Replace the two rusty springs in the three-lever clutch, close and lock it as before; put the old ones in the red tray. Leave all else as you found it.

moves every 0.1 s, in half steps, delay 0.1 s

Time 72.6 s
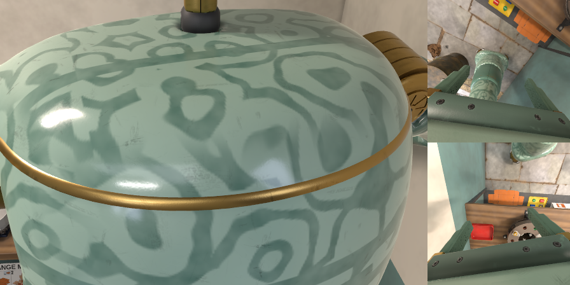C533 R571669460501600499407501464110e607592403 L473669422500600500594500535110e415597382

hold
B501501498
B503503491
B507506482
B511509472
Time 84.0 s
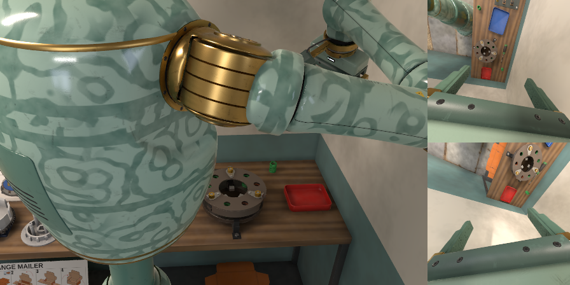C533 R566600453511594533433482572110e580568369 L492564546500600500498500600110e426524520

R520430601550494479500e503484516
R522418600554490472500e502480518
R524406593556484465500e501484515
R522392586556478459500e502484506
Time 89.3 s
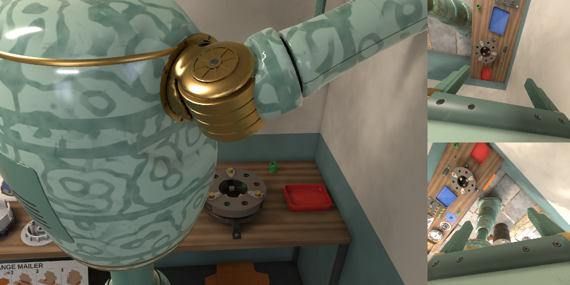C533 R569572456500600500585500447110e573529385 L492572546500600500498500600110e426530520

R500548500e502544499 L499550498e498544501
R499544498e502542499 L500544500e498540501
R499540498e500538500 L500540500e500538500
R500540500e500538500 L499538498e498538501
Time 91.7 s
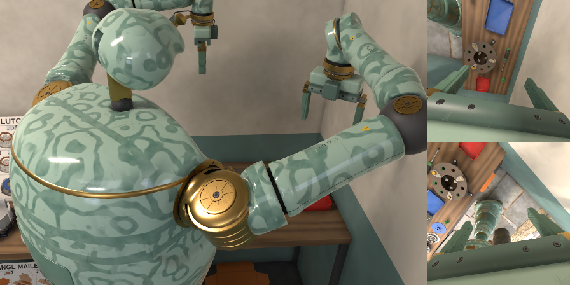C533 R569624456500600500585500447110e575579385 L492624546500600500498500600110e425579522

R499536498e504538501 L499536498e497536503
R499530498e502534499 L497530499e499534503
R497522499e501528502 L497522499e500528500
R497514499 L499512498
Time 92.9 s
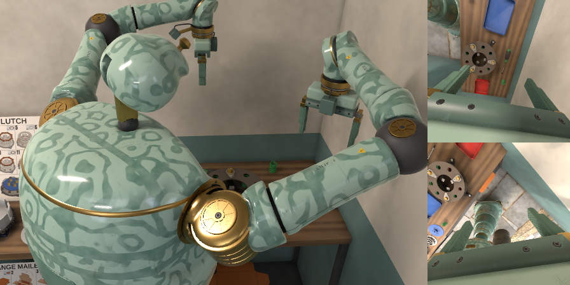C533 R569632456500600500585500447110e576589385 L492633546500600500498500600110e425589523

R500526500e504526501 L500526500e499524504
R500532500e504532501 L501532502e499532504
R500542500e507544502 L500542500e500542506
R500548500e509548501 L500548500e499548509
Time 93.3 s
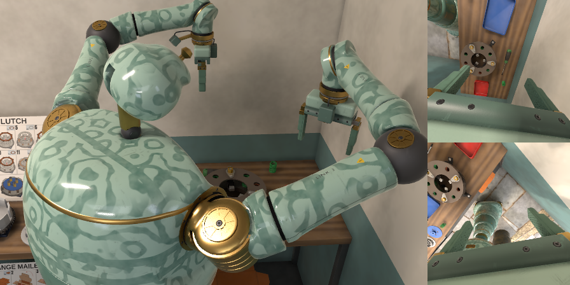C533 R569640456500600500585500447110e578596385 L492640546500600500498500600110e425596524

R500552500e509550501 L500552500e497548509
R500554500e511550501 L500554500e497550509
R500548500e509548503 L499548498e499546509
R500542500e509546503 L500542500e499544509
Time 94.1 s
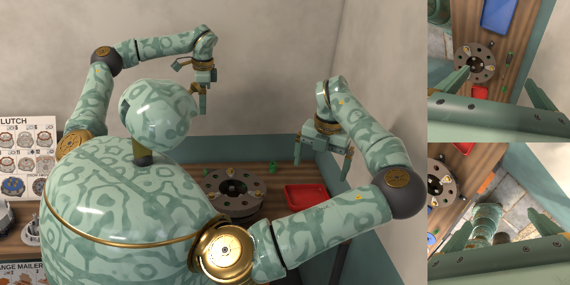C533 R570660456500600500585500447110e582617386 L493660546500600500498500600110e424616528

R500546500e511548503 L500546500e499550511
R500546500e513550502 L498546501e500550513
R499540498e511544503 L498540501e499542511
R499536498e511540501 L500536500e501538508
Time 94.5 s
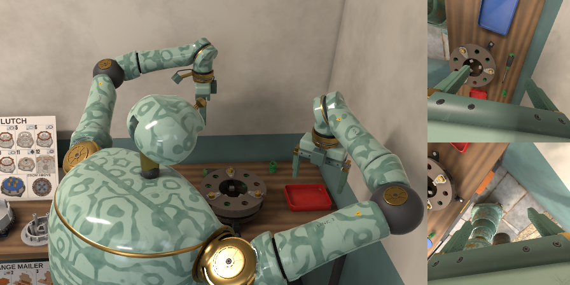C533 R570670456500600499585500447110e584627387 L493670547500600500498500600110e423626530

R497540499e511544503 L499540498e501542510
R498542501e512546504 L499542498498500501500e500546513
R500536500e509540503 L500536500e499540511
R499536498e511540503 L498536501e499540509
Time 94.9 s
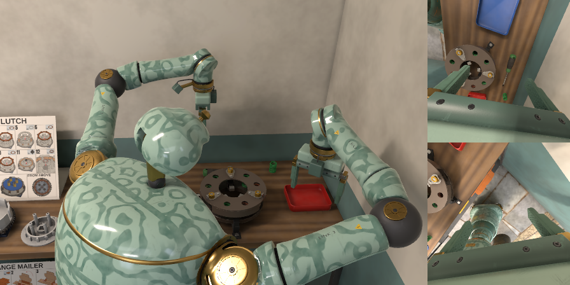C533 R570678456500600499585500447110e586635388 L493678547500600499498501600110e423634532

R499540498501500502500e511546503 L497540499e499544511
R500544500e514550504 L499544498e500550513
R500548500e515552506 L499548498e499552515
R499540498e513546506 L499540498e500546513
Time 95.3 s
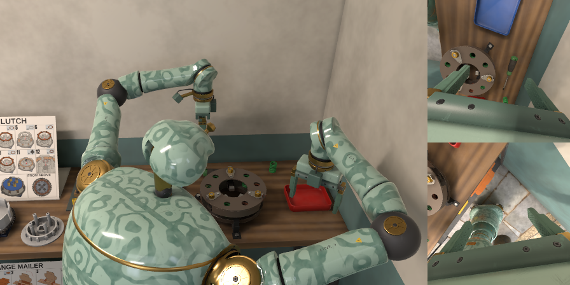C533 R570687456499600499585500447110e589646388 L493688546499600499498501600110e423645535

R497540499e513546506 L499538498e500546513
R497542499e515548506 L499542498e498550513
R499544498e515550506 L497544499e498550513
R499536498e515546506 L497536499e500548513
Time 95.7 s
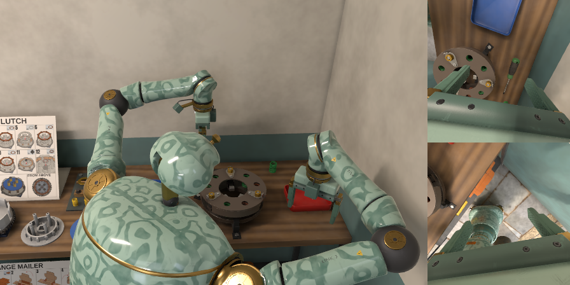C533 R570695456499600500585500447110e591653389 L493695546500600499498501600110e422652537

R497528497e513542506 L497526497502500499500e499542511
R497518497e508530506 L499516498e499532509
R497508497501500497500e504514501 L497510497
L497502497
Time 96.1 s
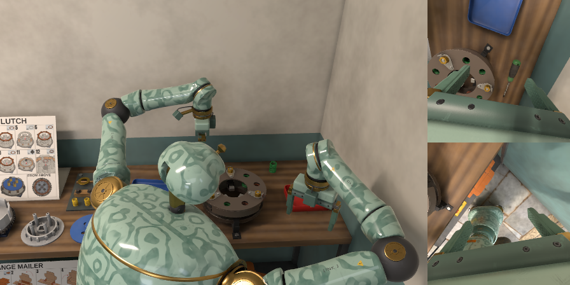C533 R569700456499600500585500447110e594662390 L493700546500600500498500600110e422661539

R499500498500500500500
hold
hold
hold
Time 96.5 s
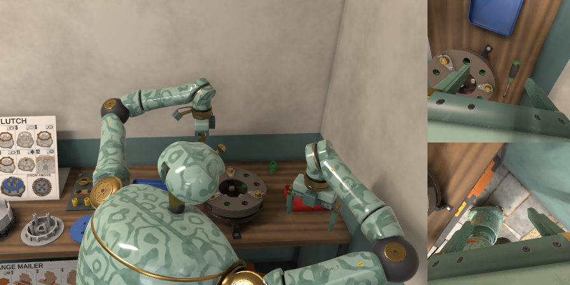C533 R569700456500600500585500447110e594662390 L492701546500600500498500600110e422661540

R497500499 L531526524501502502460
L563556551499502504460
L577574563499500504460
L576572564501500504472
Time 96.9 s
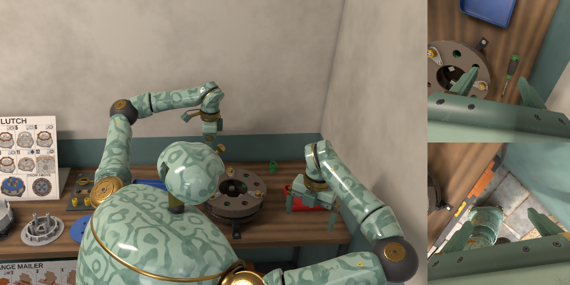C533 R569701456500600500585500447110e594662390 L503710554497600499498501600070e433664541

L573568562501500504500
L570564559501500504500
L546544538
L518518515
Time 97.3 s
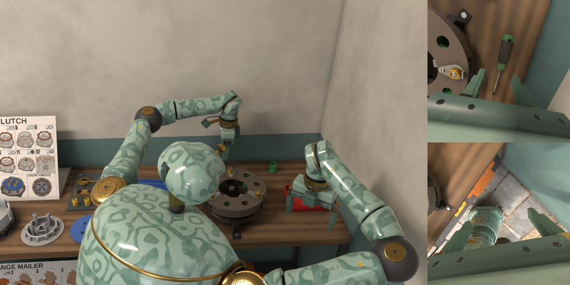C533 R569700456500600500585500447110e594662390 L515722565494600499498501600052e448669541

hold
hold
L498532501
L494562502502502499500
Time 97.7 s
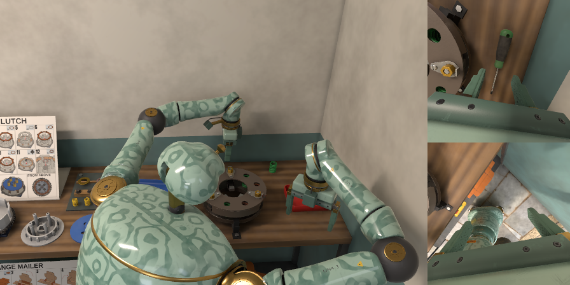C533 R569700456500600500585500447110e594662390 L516723566495600500498500600052e451670541

L490576501
L492568501
L494560500
L496552499
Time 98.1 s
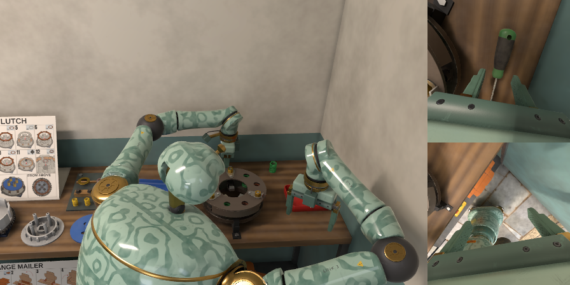C533 R569700456500600500585500447110e594662390 L514738566495600500499500600052e449678543

L496548499
L498542501
L498526501
hold
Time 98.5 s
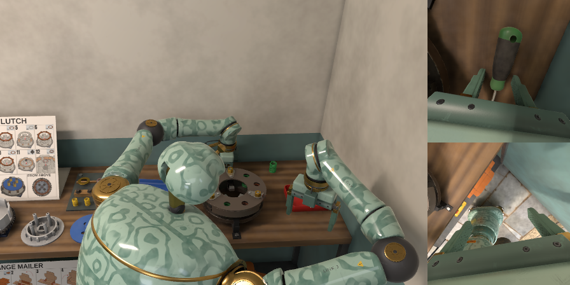C533 R569700456500600500585500447110e594662390 L514747566495600500499500600052e448684544

hold
L499504498500500500460
L499504498500500500460
L498504501500500500462
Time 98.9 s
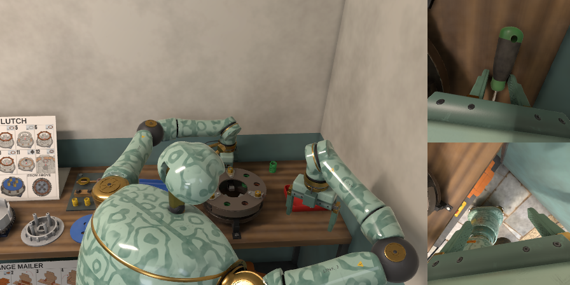C533 R569700455500600500585500447110e594662390 L514747566495600500499500600027e448684544

hold
hold
L498494501
L500480500
L503446501
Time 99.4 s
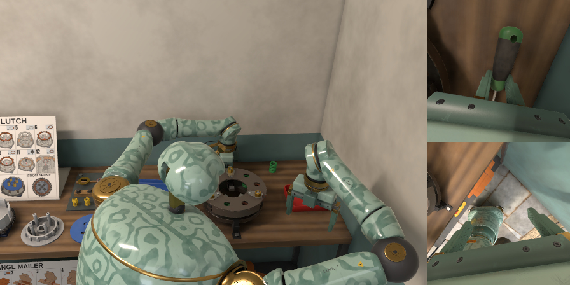C533 R569701456500600500585500447110e594662390 L514747566495600500499500600026e448684544

L504424499
L501440497
hold
hold
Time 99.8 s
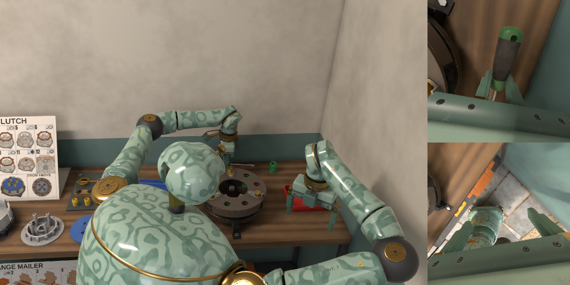C533 R569700456500600500585500447110e594662390 L514735566495600500499500600026e448677543

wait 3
L499498498
hold
L499496498
hold
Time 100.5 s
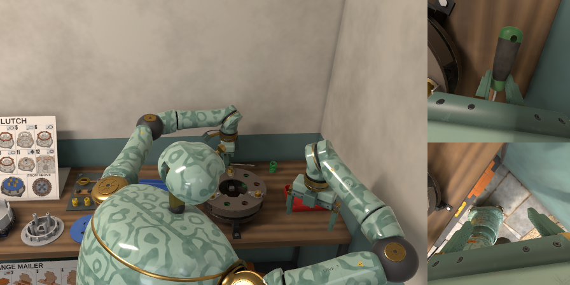C533 R569701456500600500585500447110e594662390 L514736566495600500499500600026e448677543

hold
hold
R485454520506504506472 L504458480489472493500
R473408538513508513460 L513418462477442487500
R465386547516508516460 L516396453472428484500
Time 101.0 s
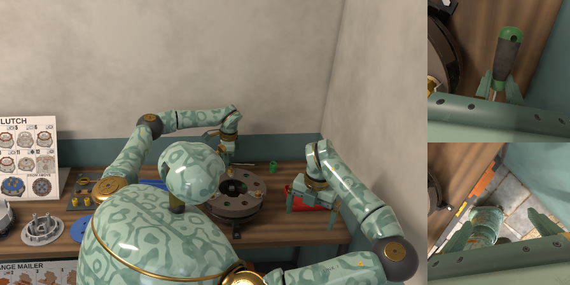C533 R569698457498600501584502446108e593661391 L515733565497600497492503600026e448677543

R465388547514508518483 L518400452470426485500
R467388549514508518500 L522408446470428485500
R466386549514508518500 L524418438466430486500
R466384549514510518500 L526432424460432492500
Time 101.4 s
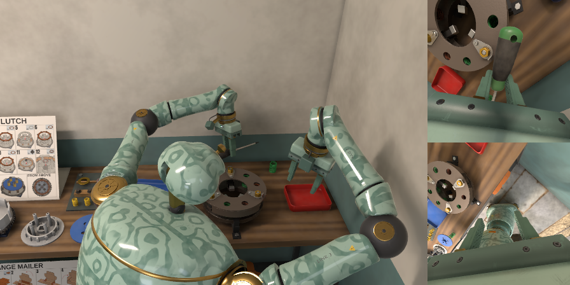C533 R562674467486598512579518442060e588652399 L519712555515597480445526580026e444672543

R466394549514510518500 L529442415453434498500
R460444551515510520500 L534454405452436501500
R457494550516510522500 L537462400450436502500
R471512533511506515500 L538466397450436502500
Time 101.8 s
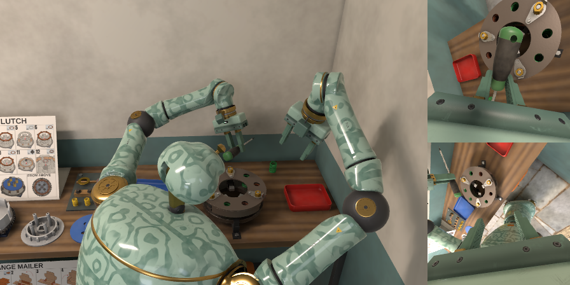C533 R555655478474594523571534439060e581644408 L526700538533587463418545534026e441676544

R489506512 L538464397448438502500
R496500499503500501500 L537462393443444506500
L535462394436452510500
L537464395433456514500
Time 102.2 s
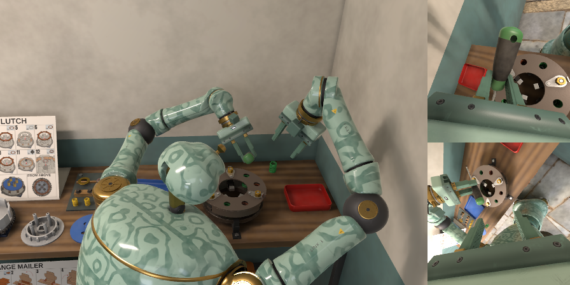C533 R551656482469591528567542439060e583649410 L534692516550572452414545478026e441684545

L537464395433456514500
L537462395433456514500
L533462403437460514500
L522476438459474509500
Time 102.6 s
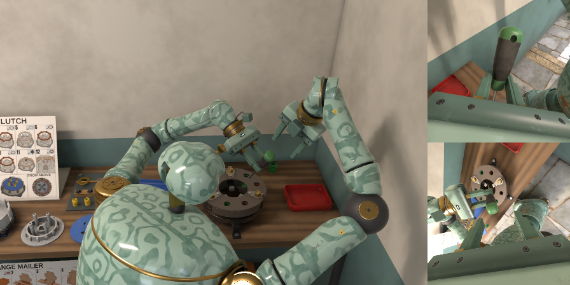C533 R551656482469591529567542439060e583649410 L542684495562551440425516436026e447692544

hold
L501500496
L499500498499500498500
hold
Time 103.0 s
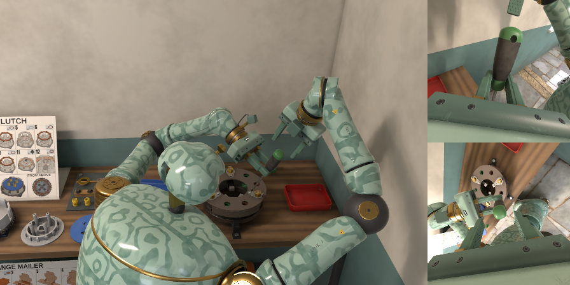C533 R551656482469591529567542439060e583649410 L545681488567543439433500426026e450695543

hold
B500501501
B498505508
L498498501 B494512522
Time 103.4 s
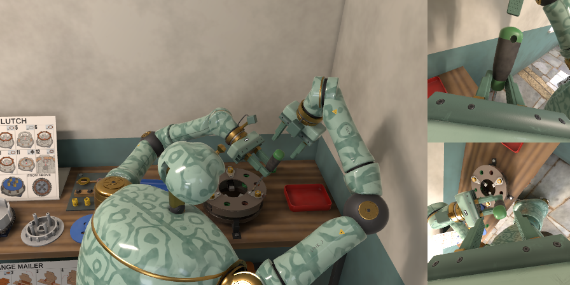C533 R551656482469591529567542439060e583649410 L545682487567542439433500426026e449695543

B489520538
B485528552
B482534563
B480538570
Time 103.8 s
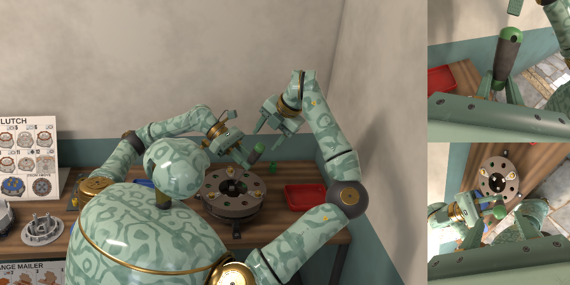C533 R535657493466590525573543446060e573649425 L528682498573542446440500420026e427695544

B479540574
B479539573
B480536568
B483532559
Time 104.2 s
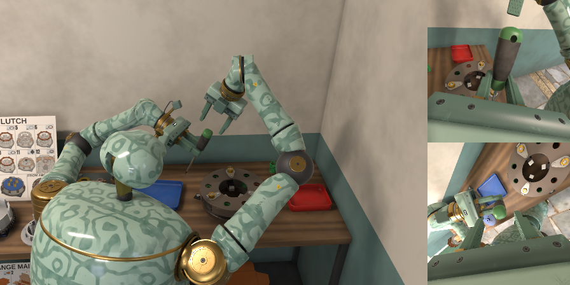C533 R496657512462591518582542462060e548649453 L488682515583542462458500409026e381695539

B487526547
B491518533
B495509517
hold
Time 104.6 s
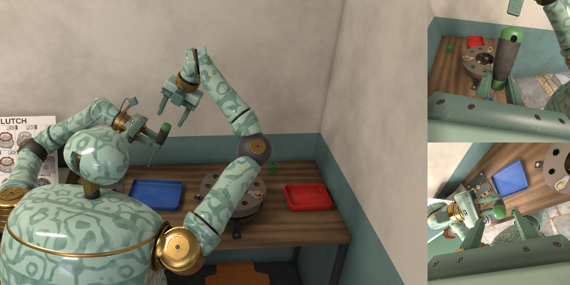C533 R467656520460591512587542475060e528649469 L459681522587542475472500404026e350695530

hold
hold
hold
hold
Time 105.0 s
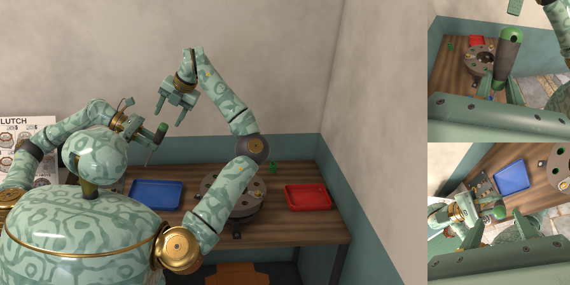C533 R466657520459591512587542475060e527649469 L458682522587542475473500404026e348695529

hold
R492522501
R484546503
R481552506
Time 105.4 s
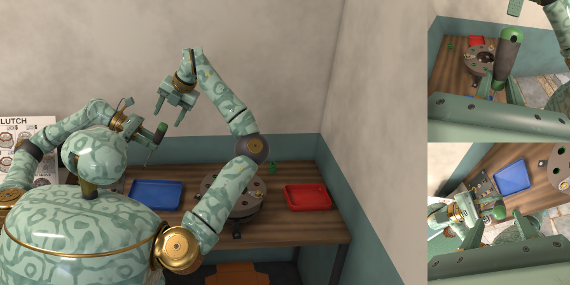C533 R466658520459591512587542475060e527650470 L458681522587542475473500404026e348695529

R483544506
R482538504
R482536502
R482536504
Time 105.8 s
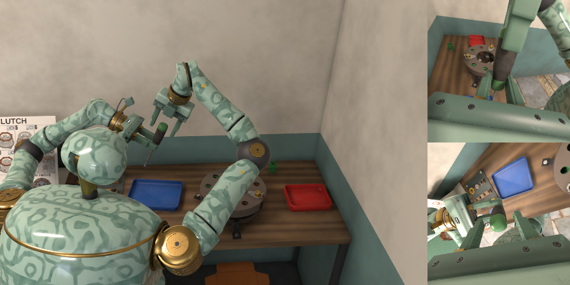C533 R461669521459591512587542475060e529657474 L458681522587542475473500404026e348695529

R484534503
R490522501
hold
hold
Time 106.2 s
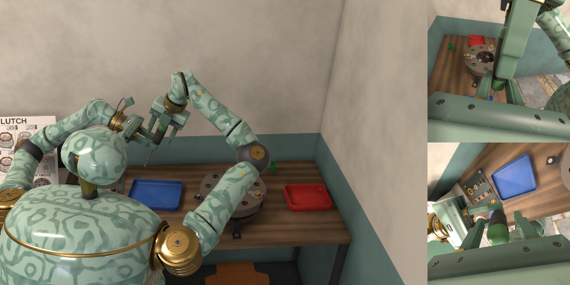C533 R459675522459591512587542475060e529660475 L458682522587542475473500404026e348695529

R499498498500500500460
R500498500500500500460
R500498500500500500460
R499498498502500499490
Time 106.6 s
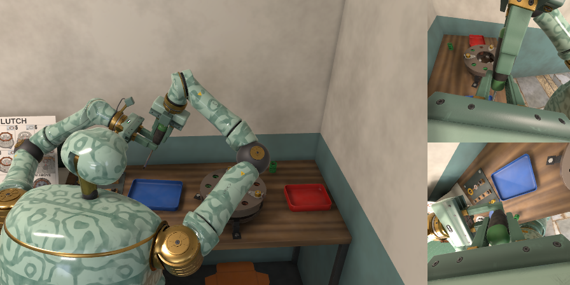C533 R459675522459591512587542475029e529660475 L458682522587542475473500404027e348695529

R501498497502500499490
R499498498500500500490
hold
hold
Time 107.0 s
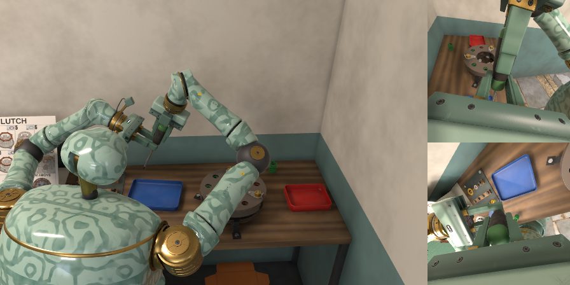C533 R459675522459591512587542475029e529660475 L458681522587542475473501404027e348695529

hold
hold
L499498498500500500526
hold
hold
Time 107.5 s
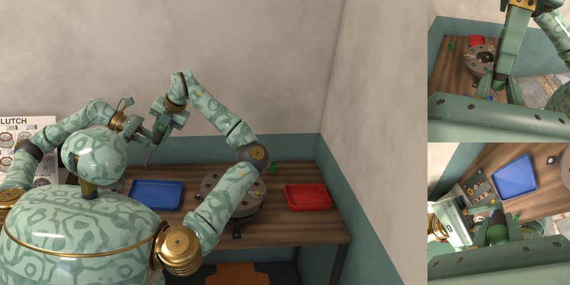C533 R459675522459591512587542475029e529660475 L458681522587542475473500404044e348695529

hold
R531500505493520492500 L490496501
R583500517481556475500 L473486507
R622498525471584461500 L461480509
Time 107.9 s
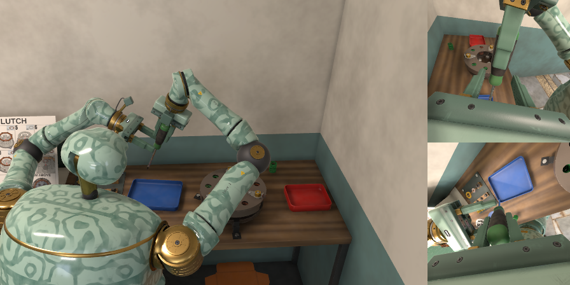C533 R466675524469594512584533458029e529657473 L456680522587542475473500404052e346695529

R636498525467594456500 L457476510
R636498525469594464500 L465482507
R633498526480594477500
R629500527490596489500 L497498499
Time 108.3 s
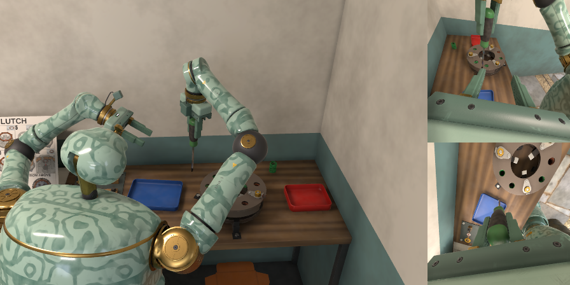C533 R490676529496600502550504414029e525647469 L449677524587542475473500404052e342694528

R627502528497596497500
R609510525499584498500
R582520519501564497500
R550520511501540497500
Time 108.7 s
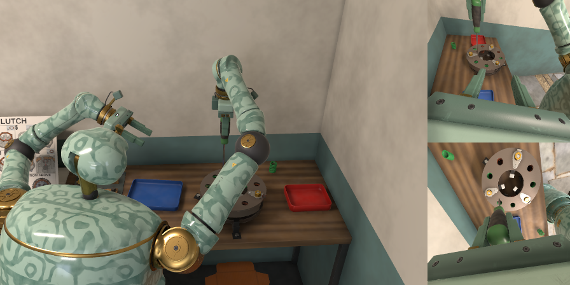C533 R514677535500600500490499401029e527648468 L449677524587542475473500404052e341693528

R522510503
hold
hold
hold
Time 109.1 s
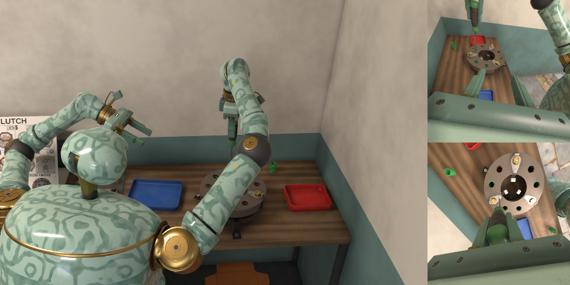C533 R519680536501600500478500402029e528650469 L449677524587542475473500404052e341693528

hold
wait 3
R500510500500486500500
R501522502498474501500
R502522499498480501500
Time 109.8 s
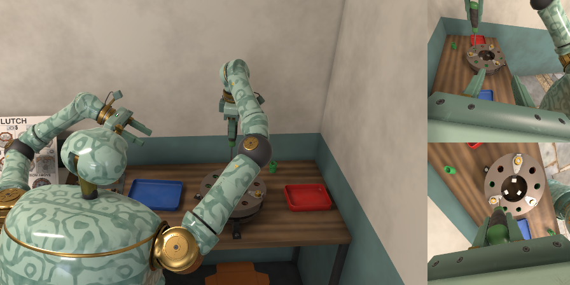C533 R519681536501600500484500401029e529650469 L449677524587542475473500404052e341693528

R499512498
R499506498
R499504498
R499504498
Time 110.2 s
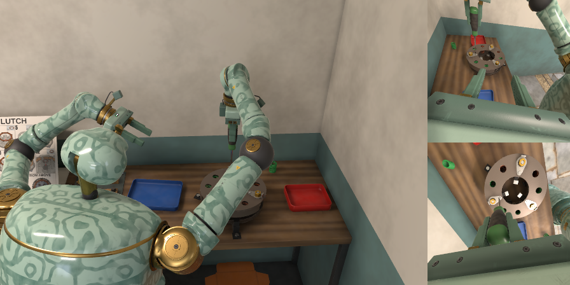C533 R519684536500600499490499400029e530652469 L449677524587542475473500404052e341693528

R499506498
R500508500
R500510500
hold
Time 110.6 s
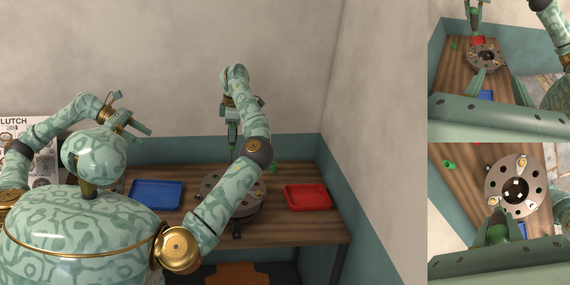C533 R519684536501600500490500400029e530652469 L449677524587542475473500404052e341693528

hold
hold
R502504499
R502498499
R501500497
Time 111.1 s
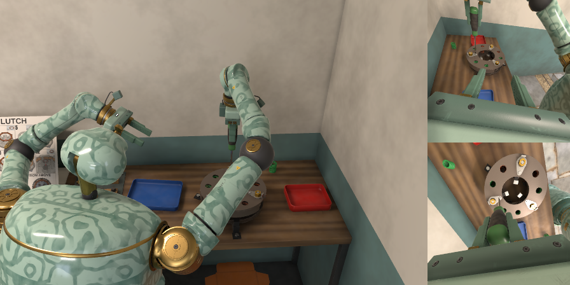C533 R519684536500600500490500400029e530652469 L449677524587542475473500404052e341694528

hold
R499502492 L499498498
R501502489
R500502487
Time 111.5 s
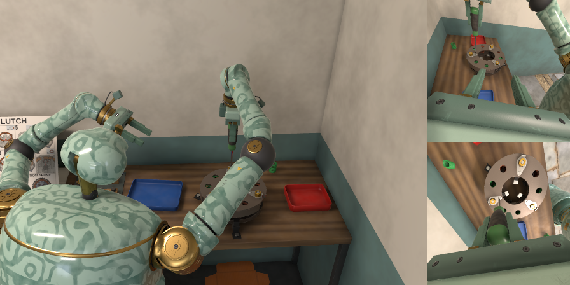C533 R519684535500600501490501400029e531652468 L449677524587542475473500404052e341693528

R501502489
R499504498
R499506504
hold
